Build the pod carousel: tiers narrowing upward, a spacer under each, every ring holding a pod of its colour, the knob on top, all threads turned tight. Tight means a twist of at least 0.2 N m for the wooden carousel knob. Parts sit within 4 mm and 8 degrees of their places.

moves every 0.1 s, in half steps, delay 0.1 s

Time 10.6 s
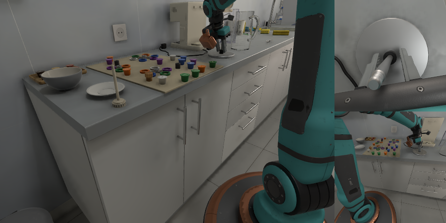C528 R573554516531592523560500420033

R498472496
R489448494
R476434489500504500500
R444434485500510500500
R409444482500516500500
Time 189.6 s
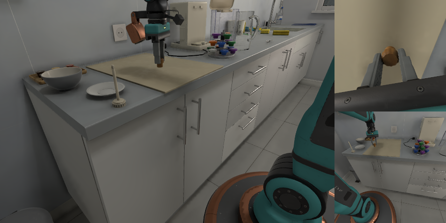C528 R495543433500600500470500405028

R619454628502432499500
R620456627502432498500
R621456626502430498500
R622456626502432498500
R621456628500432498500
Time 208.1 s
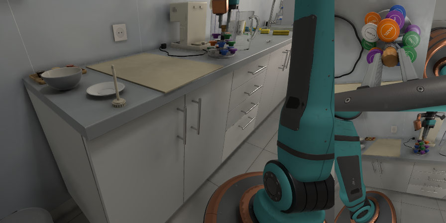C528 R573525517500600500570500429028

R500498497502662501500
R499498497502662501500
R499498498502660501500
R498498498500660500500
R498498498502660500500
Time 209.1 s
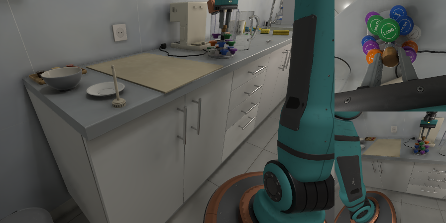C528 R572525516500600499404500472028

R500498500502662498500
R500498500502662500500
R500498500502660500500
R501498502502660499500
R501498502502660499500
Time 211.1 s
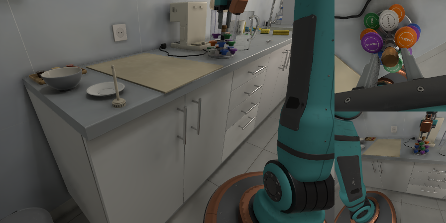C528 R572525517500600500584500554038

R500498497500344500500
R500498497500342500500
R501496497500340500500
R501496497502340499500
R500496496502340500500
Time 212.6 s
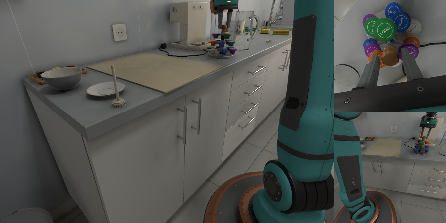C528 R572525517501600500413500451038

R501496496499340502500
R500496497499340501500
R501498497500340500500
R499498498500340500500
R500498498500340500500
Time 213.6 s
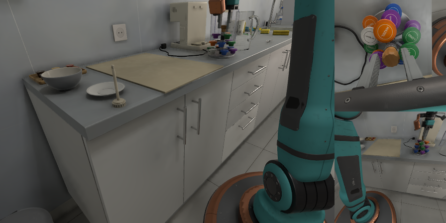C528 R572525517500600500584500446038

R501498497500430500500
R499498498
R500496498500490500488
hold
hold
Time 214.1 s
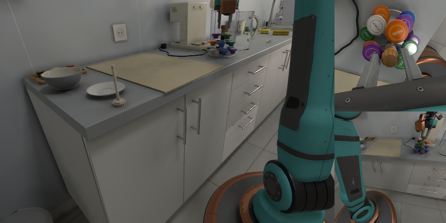C528 R572525517500600500599500484029

R499496496500500500496
hold
hold
R499496496500546500500
R499496496500592500500
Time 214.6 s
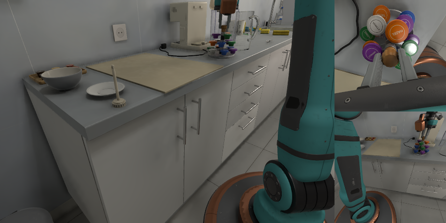C528 R572525517500600500599500484028

R499496496500634500500
R499496498500652500500
R501496497500658500500
R500496497500656500500
R500496497500630500500
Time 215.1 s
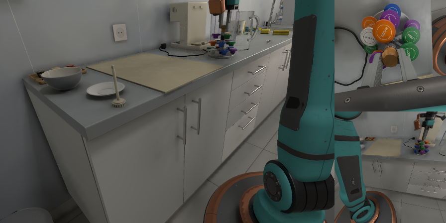C528 R573525516500600500554500416028

R499496497500600500500
R499496498500574500500
R498496498500560500500
R498496498500556500500
R498496498500556500500
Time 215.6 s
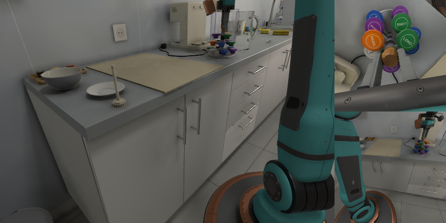C528 R573525516500600500496500400028

R498496498500580500500
R498496498500610500500
R498498499500638500500
R499498498500654500500
R500498500500658500500
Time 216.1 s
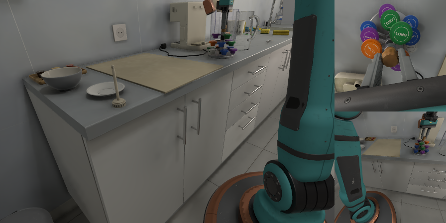C528 R573525516500600500439500421028

R500498500501658501500
R500496500502632501500
R500498500502602501500
R500496500502576500500
R500496500502562500500
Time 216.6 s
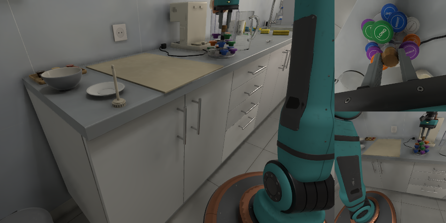C528 R572525516500600500400500496028

R500496500502556500500
R500496500502556500500
R500496500502578500500
R500496500502606500500
R500496500502612499500
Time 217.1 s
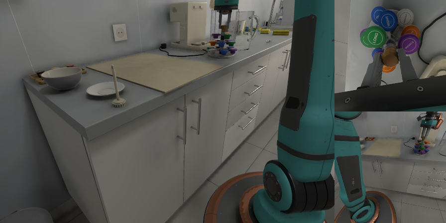C528 R572525516500600500407500536028

R501496502502596499500
R503496501502576499500
R503496500501562499500
R503496500501556499500
R503496500501554498500
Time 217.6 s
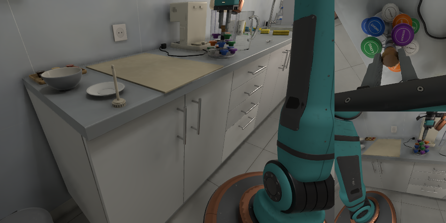C528 R572525516500600500441500581028

R503496499501574498500
R503496499501604498500
R503496499501634498500
R503496499501652498500
R502496498500658498500
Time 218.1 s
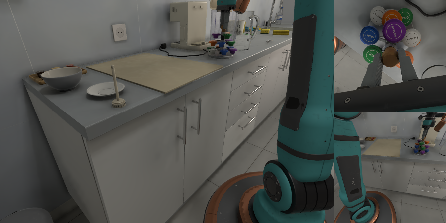C528 R572525516500600500496500600028

R502496498500660498500
R501496498500660500500
R502496499500660500510
R503496497500628500500
R501498498500582500500
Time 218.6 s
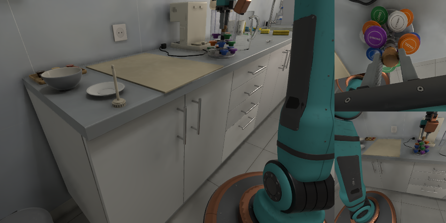C528 R572525517500600500584500555038

R501498498500528500500
R499498497500488500500
R499498496500464500500
R500496496500454500500
R502496496500450500500
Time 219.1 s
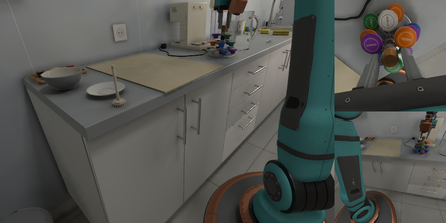C528 R572526517500600500590500543038

R501496498500448500500
R501498498500428500500
R500498497500398500500
R500498497500370500500
R500496497500352500500
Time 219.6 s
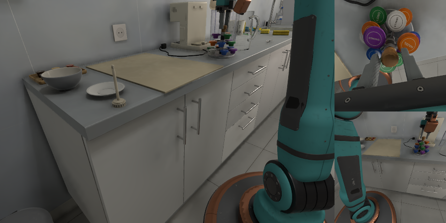C528 R572526517500600500562500579038

R501496497500344500500
R501496497502342499500
R499498496502340500500
R500498496502340500500
R501498496500340500500
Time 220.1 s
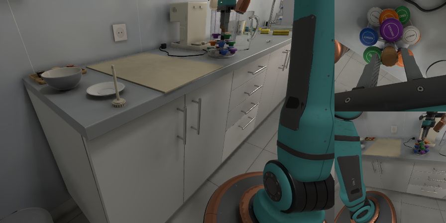C528 R572525517500600500467500594038

R501496498500340500500
R501496498500340500500
R500496497500340500500
R501496497500342500500
R501498496500342500500
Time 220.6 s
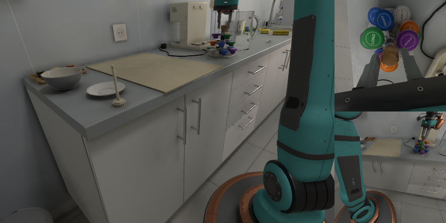C528 R572525517500600500402500519038

R500498496500342500500
R500498496500340500500
R501496498499340502500
R501496498499340502500
R501496499499340501500
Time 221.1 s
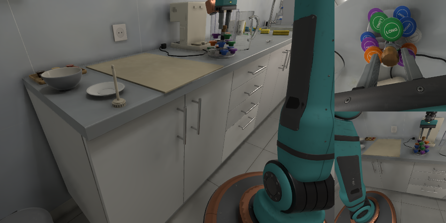C528 R572526516500600500433500426038

R500498497500340500500
R501496497500340500500
R499498496500340500500
R500496498500340500500
R500498498500340500500
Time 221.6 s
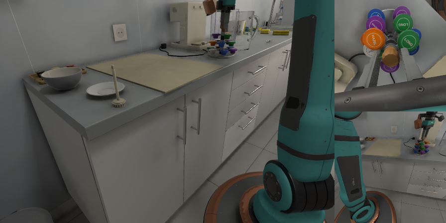C528 R572525516500600500530500405038

R501496498500342500500
R500496497500342500500
R500496497500370500500
R500498496500414500500
hold
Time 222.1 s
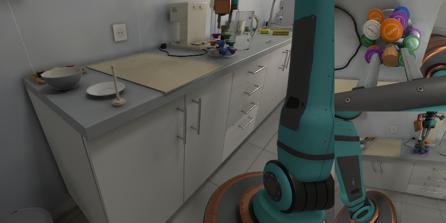C528 R572525517500600500596500472038

R501498496500484500488
R500496498
hold
hold
hold
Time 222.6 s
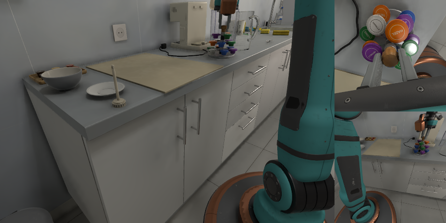C528 R572526516500600500599500484028

R500496498500500500496
hold
hold
R500496498500546500500
R500496498500592500500
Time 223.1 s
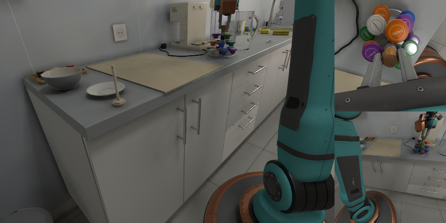C528 R572526516500600500599500484028

R500496498500634500500
R501496497500646500500
R501496497500628500500
R500496497500600500500
R500496497500574500500
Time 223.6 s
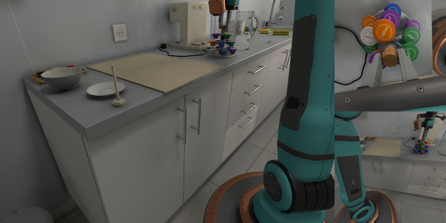C528 R572526516500600500559500419028

R499496497500560500500
R501496498500554500500
R501496498500556500500
R501496498500580500500
R501496498500610500500
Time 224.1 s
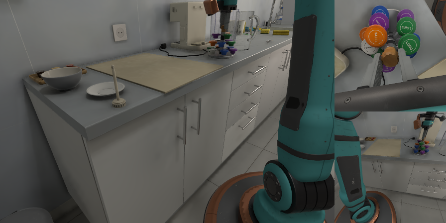C528 R572526516500600500522500403028

R500496498500636500500
R500496498500652500500
R500496498500658500500
R499496498500656500500
R499496498500632500500
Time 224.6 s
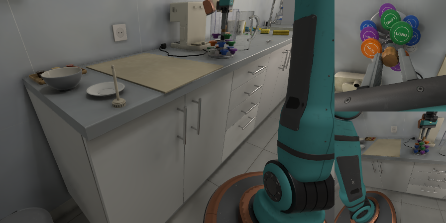C528 R572526516500600500439500421028

R500496500500602500500
R500496500500574500500
R500496500500560500500
R500496500500554500500
R501496498500556500500
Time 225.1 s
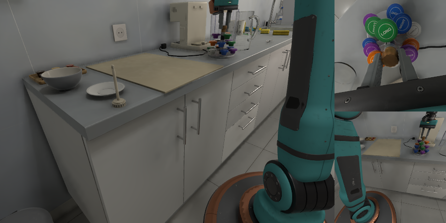C528 R572526516500600500404500471028

R501496498500578500500
R500496498502606500500
R500496500502610500500
R500496500502594500500
R500496500502574500500
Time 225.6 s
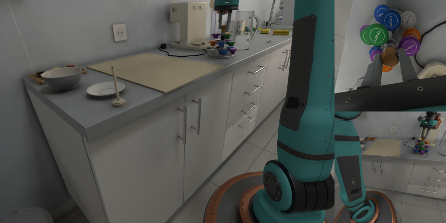C528 R572526516500600500404500527028

R500496500502560499500
R502496499502554499500
R502496499502554499500
R502496499502574499500
R502496499502604499500
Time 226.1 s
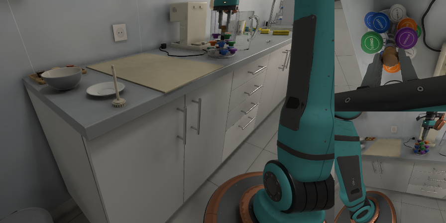C528 R572526516500600500421500562028

R502496499502632499500
R501496499501650499500
R501496498501658498500
R501496498501658498500
R502496498500638500500
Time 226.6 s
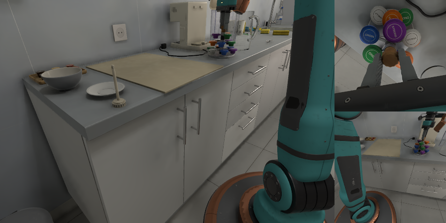C528 R572526516500600500496500600028

R502496498500608500500
R501496498500580500500
R502496499500562500500
R502496499500554500500
R502496499502552499500
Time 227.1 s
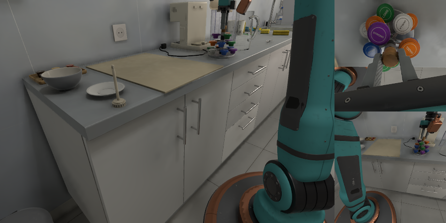C528 R572526516500600500557500582028

R502496499502572499500
R502496499502602499510
R501496499500602500500
R500496497500574500500
R499498497500510500500
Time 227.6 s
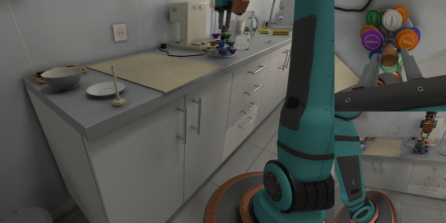C528 R572526517500600500591500542038

R500498496500442500500
R501498496500388500500
R502496496500358500500
R501496498500346500500
R500496497500342500500
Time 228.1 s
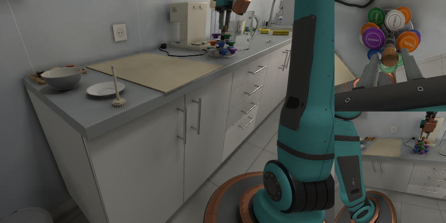C528 R572526516500600500564500577038

R499498498500340500500
R498498496500340500500
R499498496500340500500
R500496496502340500500
R501496496502340500500
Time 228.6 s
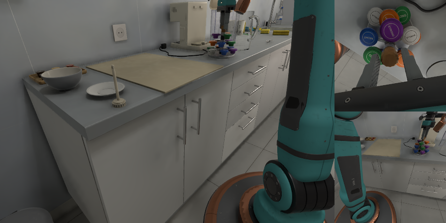C528 R572526517500600499467501594038

R501496498502340501500
R501498498500340500500
R500498497500340500500
R501498497500342500500
R501496496500342500500
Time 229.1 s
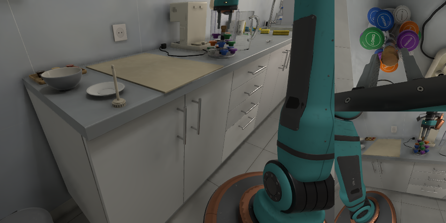C528 R572526517500600500402500519038

R502496498500342500500
R500496498500340500500
R501496498500340500500
R499498497499340502500
R500498497499340501500
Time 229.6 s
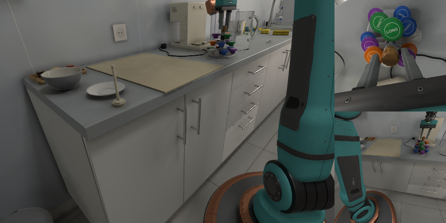C528 R572526517501600500433501426038

R500498497498340501500
R501496497500340500500
R502496498500340500500
R500496496500340500500
R501498496500340500500
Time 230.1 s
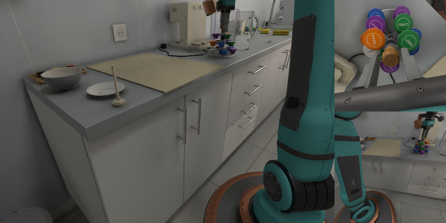C528 R572526517500600500530500405038

R499498497500342500500
R500496497500342500500
R500496497500370500500
R501496497500414500500
hold
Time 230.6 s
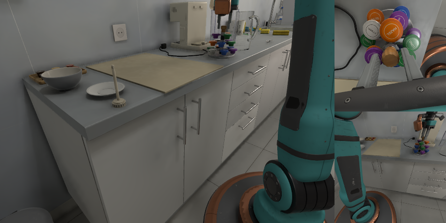C528 R572526516500600500596500472038

R501498498500484500487
hold
hold
hold
R500498498500508500500
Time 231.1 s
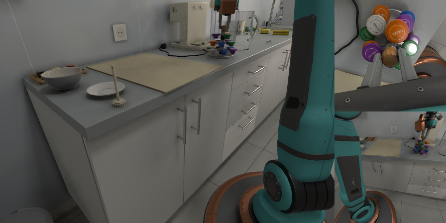C528 R572526516500600500599500484028

R500498498500546500500
R500498498500592500500
R500498498500630500500
R501498497500644500500
R501498497500626500500
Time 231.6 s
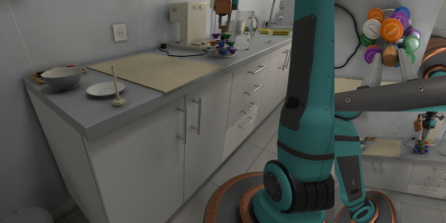C528 R572526516500600500582500443028

R500498497500598500500
R500498497500572500500
R499498497500558500500
R499498497500554500500
R499498497500556500500
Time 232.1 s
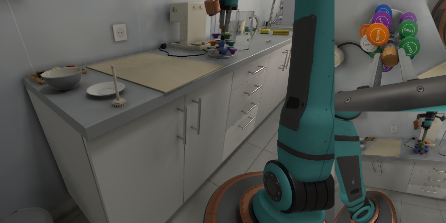C528 R572526516500600500536500407028

R501498498500580500500
R501498498500610500500
R500498498500636500500
R500498498500648500500
R500498498500630500500
